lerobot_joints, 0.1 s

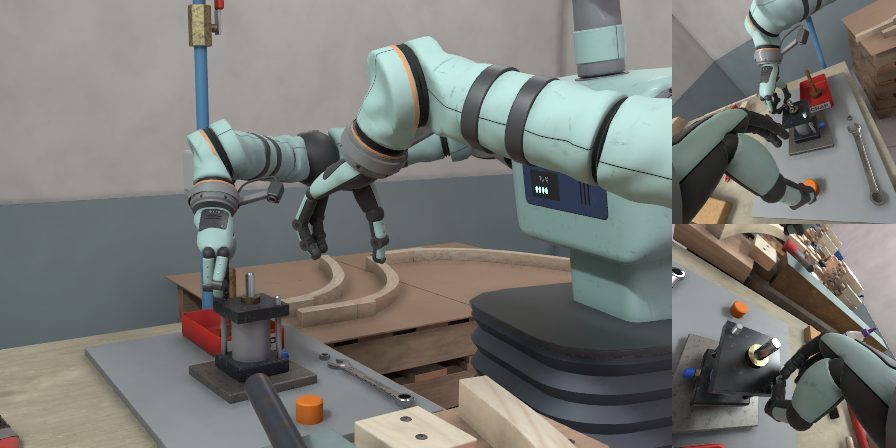R joints 77 41 -57 82 110 -73 -1, 565 -38 113, -1 -1 -100, 30 95 -1, 3, tips 14 26 90, 15 48 92, 6 37 56. L joints 67 69 -42 116 117 -76 37, 457 131 200, -19 -17 -97, -66 75 0, 60, tips 12 -3 104, 20 -76 105, 5 -75 105. Torso joints 222. Base. Camera 706 865 346, -30 -94 -15, -95 31 0
{"right_j1.pos": 77.1, "right_j2.pos": 41.0, "right_j3.pos": -56.9, "right_j4.pos": 82.1, "right_j5.pos": 109.7, "right_j6.pos": -72.7, "right_j7.pos": -1.3, "right_grip.pos": 4, "right_thumb_x.pos": 14.3, "right_thumb_y.pos": 26.4, "right_thumb_z.pos": 89.9, "right_index_x.pos": 15.3, "right_index_y.pos": 47.8, "right_index_z.pos": 91.9, "right_middle_x.pos": 5.6, "right_middle_y.pos": 36.5, "right_middle_z.pos": 56.0, "left_j1.pos": 66.6, "left_j2.pos": 68.7, "left_j3.pos": -41.7, "left_j4.pos": 116.2, "left_j5.pos": 117.0, "left_j6.pos": -75.5, "left_j7.pos": 37.1, "left_grip.pos": 74, "left_thumb_x.pos": 12.4, "left_thumb_y.pos": -3.1, "left_thumb_z.pos": 104.3, "left_index_x.pos": 19.9, "left_index_y.pos": -75.8, "left_index_z.pos": 105.2, "left_middle_x.pos": 5.2, "left_middle_y.pos": -75.4, "left_middle_z.pos": 105.3, "t1.pos": 222.2, "forward.pos": 0.0, "left.pos": 0.0, "turn_left.pos": 0.0}

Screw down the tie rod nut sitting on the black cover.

{"right_j1.pos": 78.7, "right_j2.pos": 44.5, "right_j3.pos": -62.1, "right_j4.pos": 91.2, "right_j5.pos": 93.2, "right_j6.pos": -67.2, "right_j7.pos": 28.5, "right_grip.pos": 0, "right_thumb_x.pos": 15.4, "right_thumb_y.pos": 34.0, "right_thumb_z.pos": 86.3, "right_index_x.pos": 16.9, "right_index_y.pos": 38.4, "right_index_z.pos": 86.4, "right_middle_x.pos": 5.6, "right_middle_y.pos": 36.5, "right_middle_z.pos": 54.0, "left_j1.pos": 66.6, "left_j2.pos": 68.7, "left_j3.pos": -41.7, "left_j4.pos": 116.3, "left_j5.pos": 117.0, "left_j6.pos": -75.5, "left_j7.pos": 37.1, "left_grip.pos": 74, "left_thumb_x.pos": 12.5, "left_thumb_y.pos": -2.9, "left_thumb_z.pos": 104.1, "left_index_x.pos": 19.8, "left_index_y.pos": -75.5, "left_index_z.pos": 104.9, "left_middle_x.pos": 5.2, "left_middle_y.pos": -75.6, "left_middle_z.pos": 105.3, "t1.pos": 222.2, "forward.pos": 0.1, "left.pos": 0.0, "turn_left.pos": 0.0}
